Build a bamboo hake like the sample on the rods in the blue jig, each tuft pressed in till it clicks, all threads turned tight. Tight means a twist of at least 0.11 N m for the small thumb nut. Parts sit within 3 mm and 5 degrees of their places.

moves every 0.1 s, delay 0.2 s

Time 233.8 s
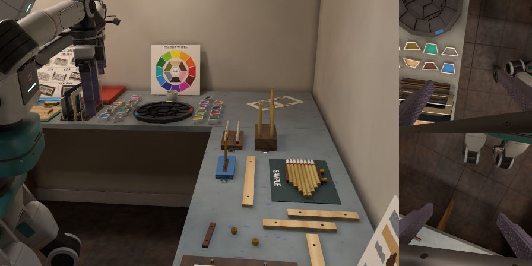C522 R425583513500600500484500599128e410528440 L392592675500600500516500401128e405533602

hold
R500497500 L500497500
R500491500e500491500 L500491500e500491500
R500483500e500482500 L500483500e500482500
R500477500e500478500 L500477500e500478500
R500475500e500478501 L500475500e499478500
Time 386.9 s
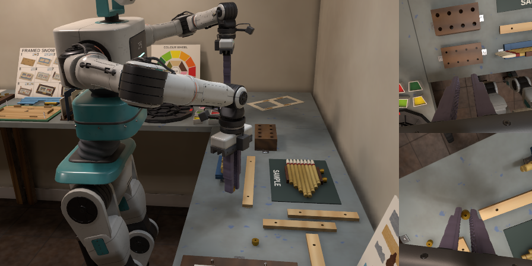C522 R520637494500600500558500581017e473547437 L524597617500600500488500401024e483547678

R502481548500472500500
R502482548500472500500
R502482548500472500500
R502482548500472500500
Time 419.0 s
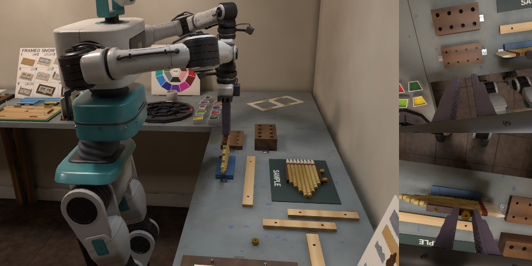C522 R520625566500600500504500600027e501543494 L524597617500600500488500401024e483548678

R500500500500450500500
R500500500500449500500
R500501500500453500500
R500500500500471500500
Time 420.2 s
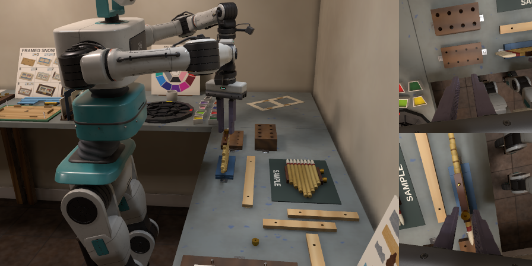C522 R520625566500600500411500546027e501545494 L524597617500600500488500401024e483548678

R500500500500507500500
R500500500500525499500
R500500500500544500500
R501500500500552500500
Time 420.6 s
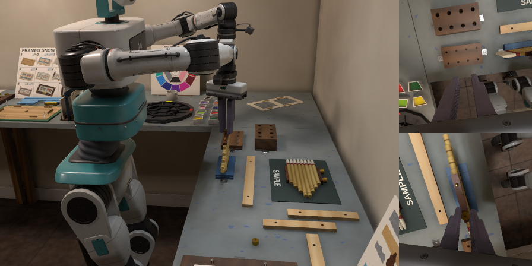C522 R520625566500600500417500556016e501545494 L524597617500600500488500401024e483548678

R500500500500553500500e500495503
R500500500500553500500
R500500500500554500500
R500500500500554500500
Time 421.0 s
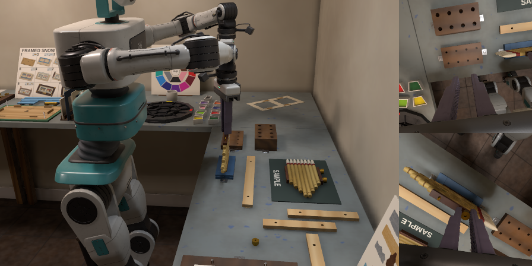C522 R520625566500600500481500598016e501544494 L524597617500600500488500401024e483548678

R500500500500554500500
R500501499500554500500e499492501
R500501499500553500500
R500500499500553500500
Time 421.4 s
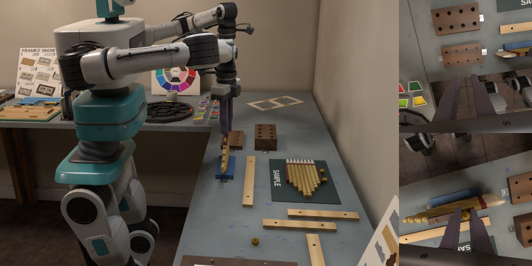C522 R520625566500600500559500580016e501543495 L524597617500600500488500401024e483548678

R500501499500554500500
R500501499500554500500
R500501499499554500500
R500501499499554500500
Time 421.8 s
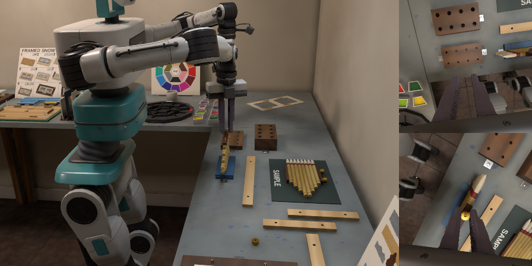C522 R520625566500600500599500511016e501539495 L524597617500600500488500401024e483548678

R500501499500551500500
R500501499500538500500e499493503
R500501499500525500500
R500501499499520500500
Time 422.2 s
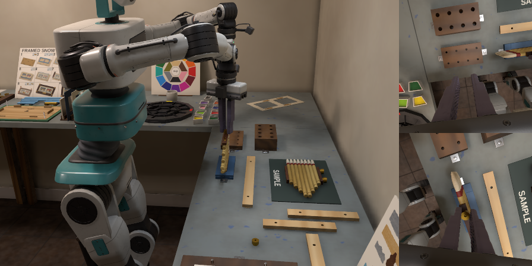C522 R520625566500600500579500439016e500537496 L524597617500600500488500401024e483548678

R499501499499518500500
R499501499500518500500
R500500499500518500500
R500500499500518500500
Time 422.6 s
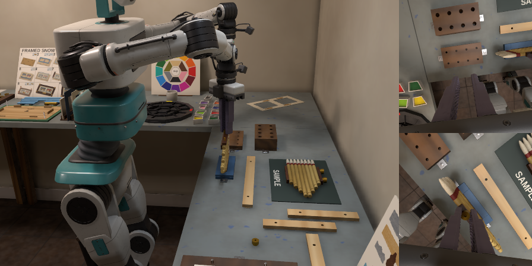C522 R520625566500600500557500418016e500535497 L524597617500600500488500401024e483548678

R500501499499518500500
R500501499499518500500
R500500500500495500500
hold
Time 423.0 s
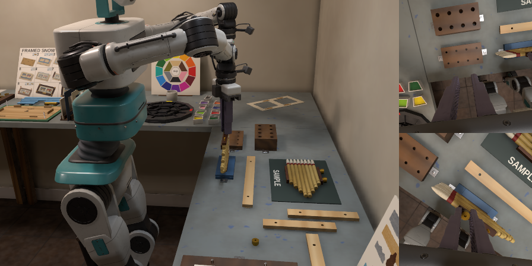C522 R520625566500600500533500406016e500534497 L524597617500600500488500401024e483548678

hold
hold
hold
R500500500500522500500
R500500500500544500500
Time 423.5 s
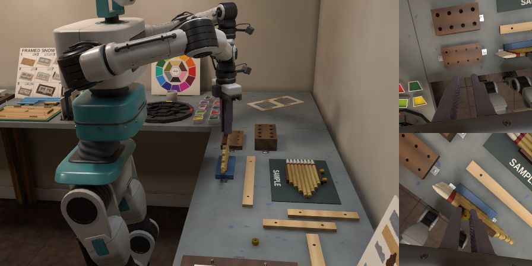C522 R520625566500600500540500408016e500535497 L524597617500600500488500401024e483548678

R500500500500552500500
R500500500500550500500
R500500500500484500500
hold
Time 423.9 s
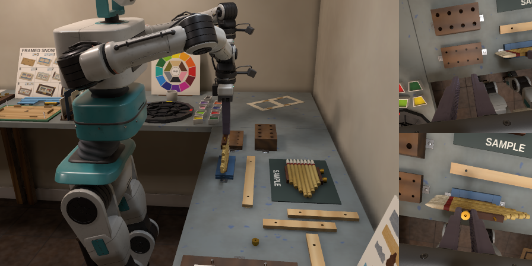C522 R520625566500600500480500402017e499533498 L524597617500600500488500401024e483548678

hold
hold
hold
R500500500500500500516
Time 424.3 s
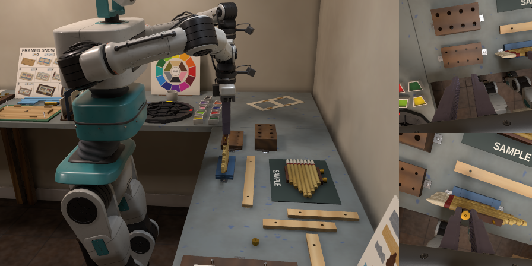C522 R520625566500600500504500400016e500533498 L524597617500600500488500401024e483548678

hold
hold
hold
hold
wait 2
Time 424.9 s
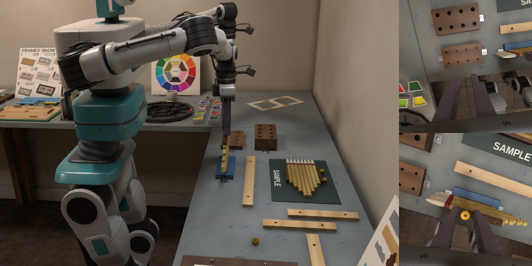C522 R520625566500600500504500400032e500534498 L524597617500600500488500401024e483548678

hold
R500497500
R500494500500500500503
R500489499
R500485497500499500500
R501486488500494500500
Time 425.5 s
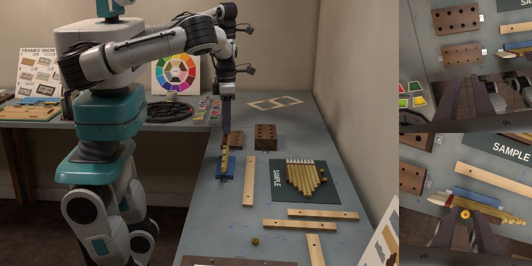C522 R520623566500600500504500400032e499533497 L524597617500600500488500401024e483548678

R501490476500488500500
R503494463500482500500
R504499454500478500500
R503503449500476500500
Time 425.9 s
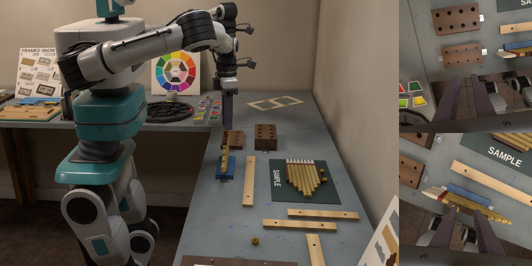C522 R521618558501600500517500401035e498530491 L524597617500600500488500401024e483548678

R503505448499475501500
R504507448499474501500e485504461
R503509448499474500500
R503509448500474500500
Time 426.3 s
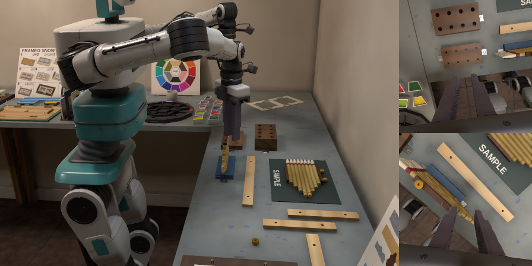C522 R523619536500600500552500414035e494531472 L524597617500600500488500401024e483548678

R503510449500474501500
R504510449499474500500
R503510449499474500500
R503510448499474500500
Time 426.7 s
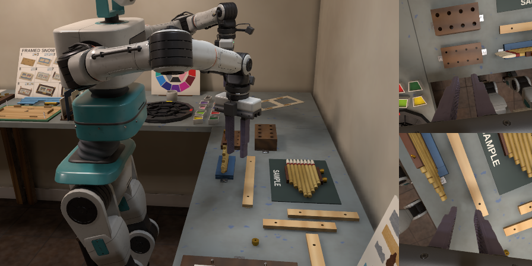C522 R526623513500600501581501441035e486535454 L524597617500600500488500401024e483548678

R504510448499474500500e477505477
R504509449500474500500
R504509449500474500500
R503510448499474500500
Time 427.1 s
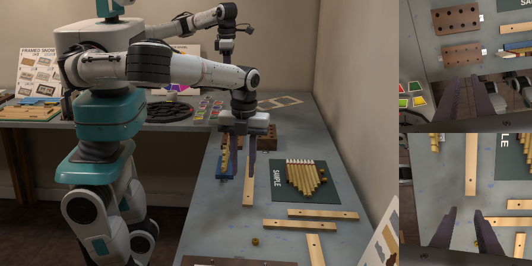C522 R528627490500600501597500478035e476539441 L524597617500600500488500401024e483548678

R503510449499474500500
R503511452499476500500
R503514456499478500500
R503520468499483500500
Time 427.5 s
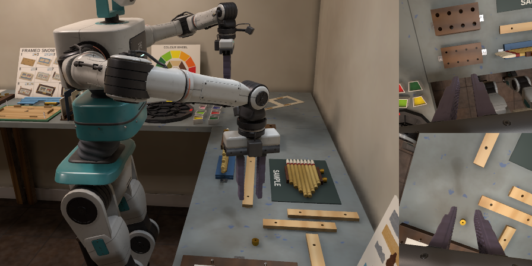C522 R530632467500600501599500516035e467543434 L524597617500600500488500401024e483548678

R501524480499490500500e501507500
R501521491500495499500e503505501
R501515498500498499500
R500509501
